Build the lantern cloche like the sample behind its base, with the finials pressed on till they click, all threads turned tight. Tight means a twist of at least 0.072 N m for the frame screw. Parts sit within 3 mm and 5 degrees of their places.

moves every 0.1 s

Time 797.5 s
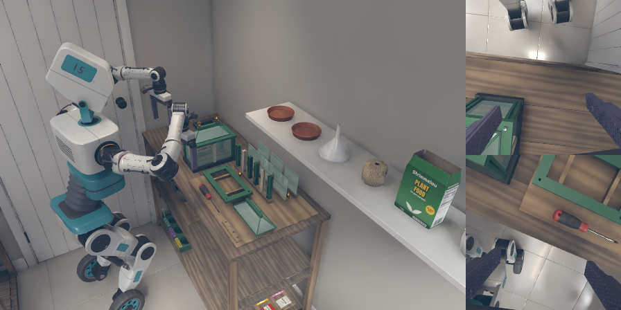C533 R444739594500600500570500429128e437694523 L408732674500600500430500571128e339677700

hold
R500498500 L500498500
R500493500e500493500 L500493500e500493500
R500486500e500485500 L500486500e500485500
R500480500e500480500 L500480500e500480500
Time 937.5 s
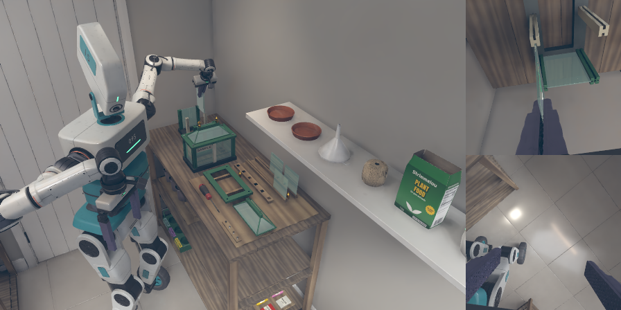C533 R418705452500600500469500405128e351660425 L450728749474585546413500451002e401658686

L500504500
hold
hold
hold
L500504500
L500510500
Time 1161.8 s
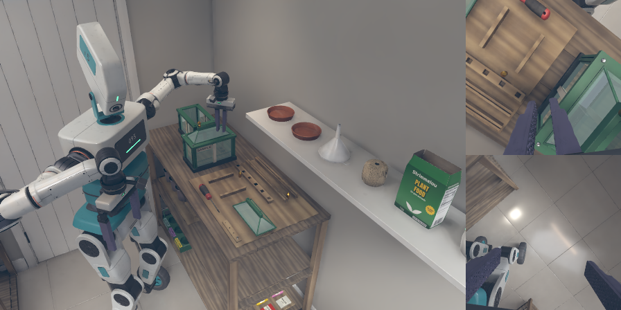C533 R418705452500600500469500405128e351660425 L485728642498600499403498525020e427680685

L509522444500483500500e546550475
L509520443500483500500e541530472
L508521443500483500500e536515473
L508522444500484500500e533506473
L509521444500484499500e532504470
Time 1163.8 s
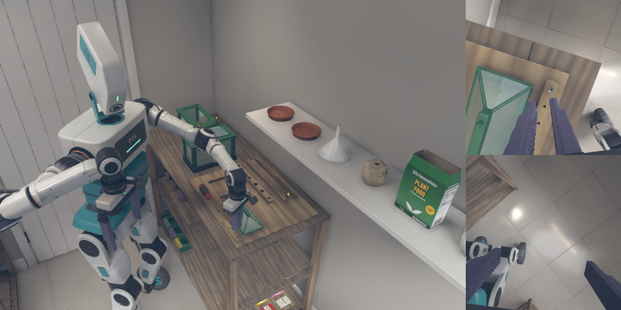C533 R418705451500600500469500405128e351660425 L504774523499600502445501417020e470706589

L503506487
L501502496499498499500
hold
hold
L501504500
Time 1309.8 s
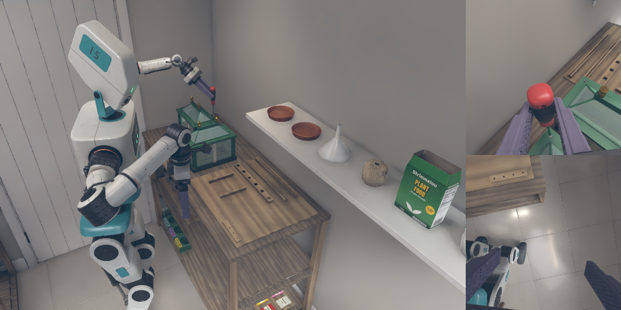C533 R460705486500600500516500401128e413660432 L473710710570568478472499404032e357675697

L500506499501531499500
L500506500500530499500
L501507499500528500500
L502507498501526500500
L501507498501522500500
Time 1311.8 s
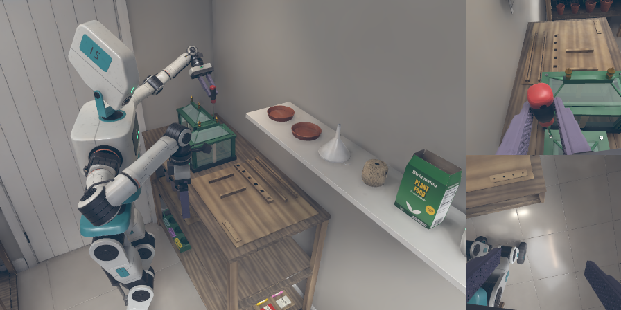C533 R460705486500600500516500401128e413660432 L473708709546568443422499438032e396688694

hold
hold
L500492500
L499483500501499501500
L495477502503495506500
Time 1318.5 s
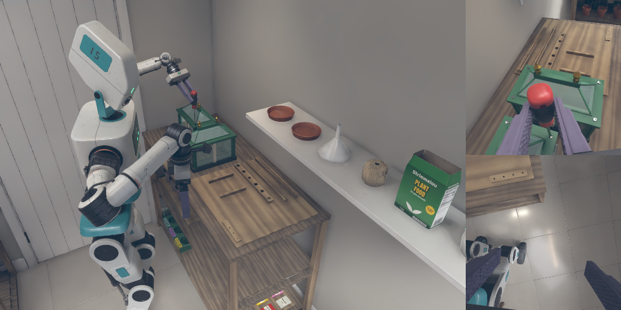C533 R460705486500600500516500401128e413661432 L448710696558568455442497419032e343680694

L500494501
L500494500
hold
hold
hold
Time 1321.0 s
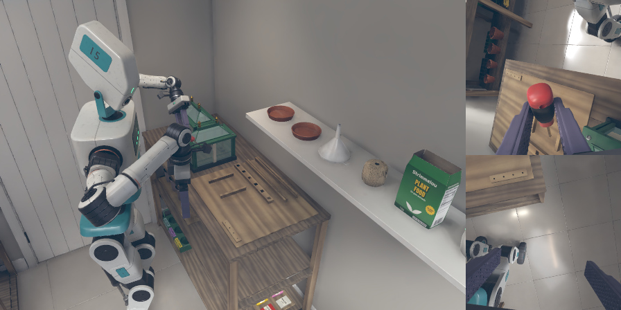C533 R460705486500600500516500401128e413661432 L444724627525571434439564547032e356683697

L512528480509517482500
L512527480509517482500
L512527480510518483500
L512528479510518483500
L512528479510518483500
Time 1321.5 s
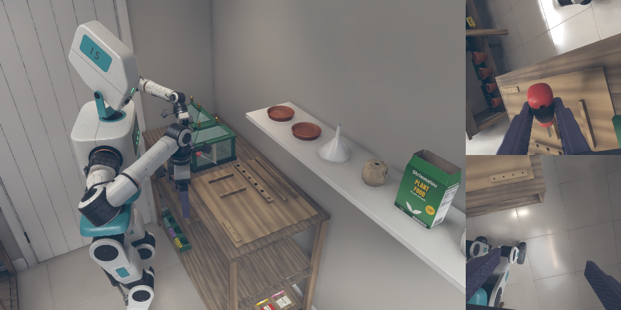C533 R460705486500600500516500401128e413661432 L451740615527574439482566573032e369686699

L512527480510518483500
L512527480510518483500e528507498
L512527480509518483500
L512527480510518483500
L512528480510519483500
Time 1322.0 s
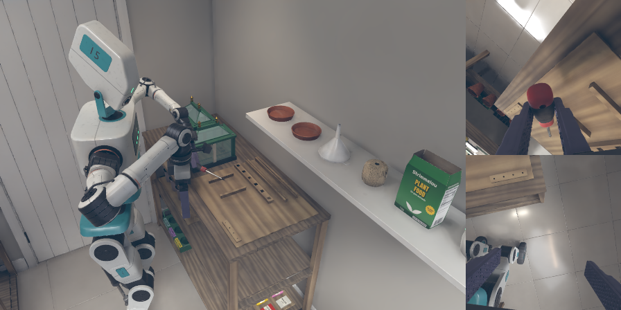C533 R460705486500600500516500401128e413661432 L457756604530576443530549582032e385691697

L513527480510519484500
L512528479510519484500
L512528479511518484500
L512527480511518484500
L512526481510518484500
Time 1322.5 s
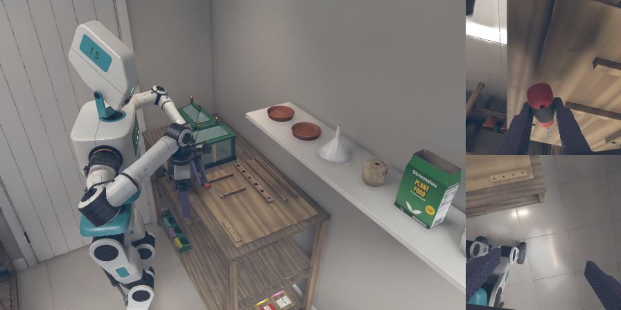C533 R460705486500600500516500401128e413661432 L464771592533578447569518570032e401700690

L511524482509518486500
L509518486507514489500
L506512490505509493500
L502506495503504496500
hold
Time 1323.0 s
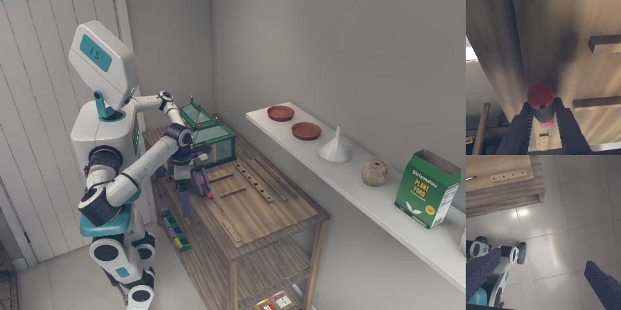C533 R460705486500600500516500401128e413661432 L468779587535579449582500557032e409706685

hold
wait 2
L500500500
L500502500
L500504500
L500504500
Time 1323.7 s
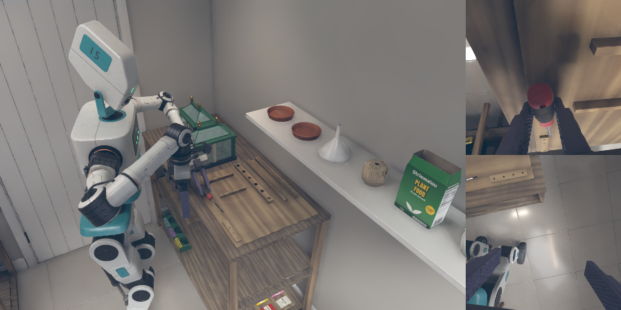C533 R460705486500600500516500401128e413661432 L468780587535579449582500557032e409706685

L500504500
L500505500
L500505500
L500505500
L500504500
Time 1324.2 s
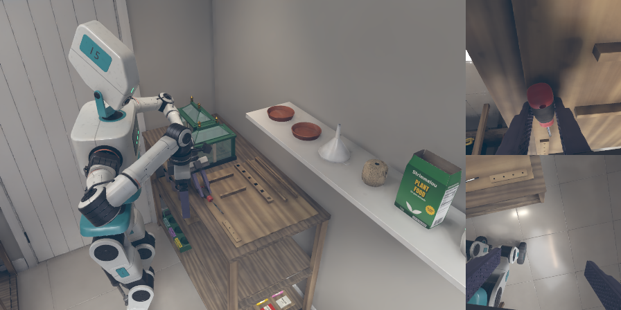C533 R460705486500600500516500401128e413661432 L468782587535579449582500557032e409708684

hold
L500500501
hold
L500500500
hold
L500500500500500500517
hold
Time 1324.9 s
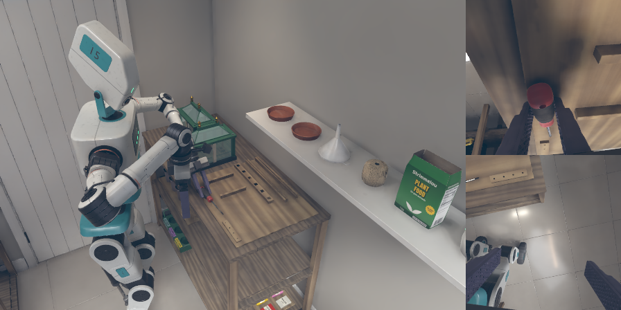C533 R460705486500600500516500401128e413661432 L468783587535579449582500557032e409708684

L500499501
hold
hold
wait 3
L498497502
L497493504
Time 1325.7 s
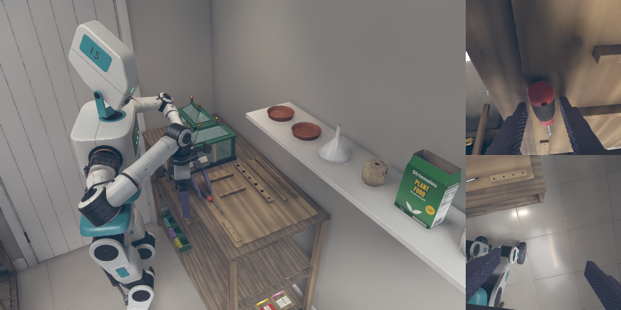C533 R460705486500600500516500401128e413661432 L467782587535579449582500557049e409707684

L495489507
L493485509
L493482511
L493480511
L494475508e491482509
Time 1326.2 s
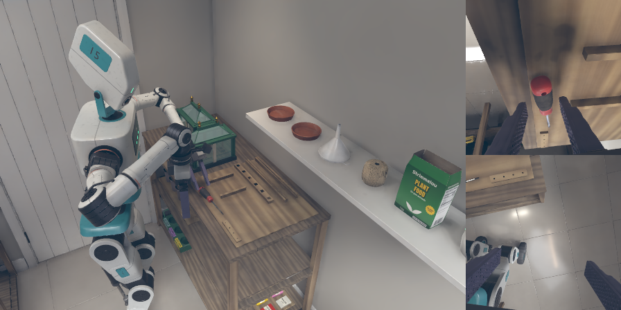C533 R460705486500600500516500401128e413661432 L464774592536579449582500557049e403702689

L496469505
L500462499
L504457494
L505464493
L503477495
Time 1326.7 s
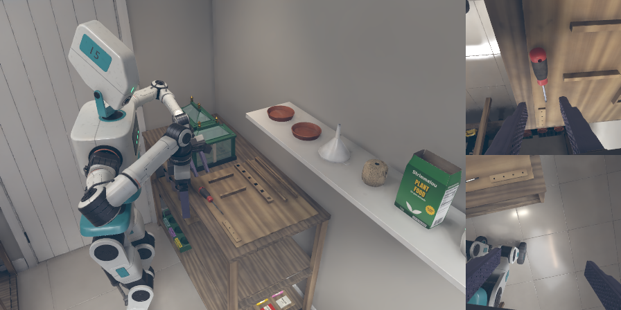C533 R460705486500600500516500401128e413660432 L464754592535579449582500557049e403692691

L502489498
L501497499
hold
hold
hold
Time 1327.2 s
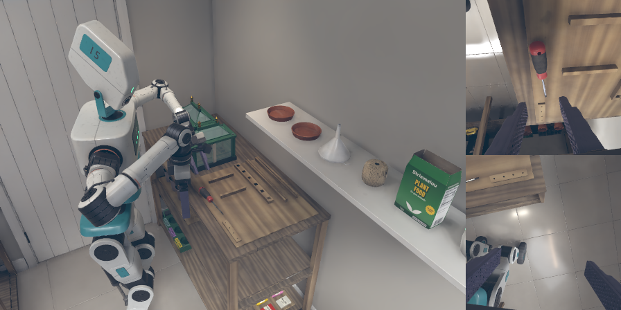C533 R460705486500600500516500401128e413660432 L465751591535579449582500557049e404691691

hold
hold
hold
hold
hold
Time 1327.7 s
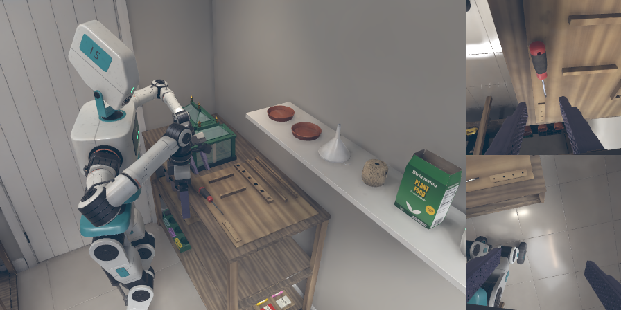C533 R460705486500600500516500401128e413660432 L465751591535579449582500557049e404691691

done
